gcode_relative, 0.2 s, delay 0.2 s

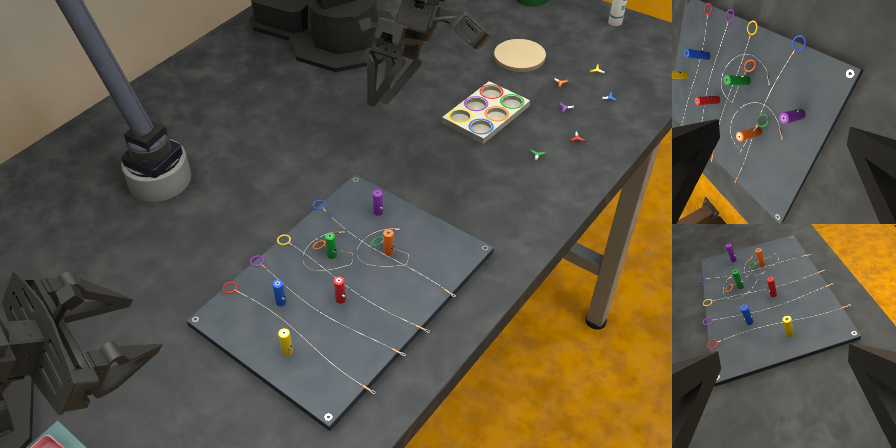R 306 -329 193, 30 76 -58, 91 -40 -6, 66. L 320 158 151, -4 -58 -81, -17 80 -57, 66. Camera 759 -598 819, -40 56 -72, 85 52 -7

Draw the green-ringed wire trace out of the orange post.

T2 G91 G1 X6.8 Y-13.7 Z-15.1 A8.9 B-12.8 C-29.2 S66.0
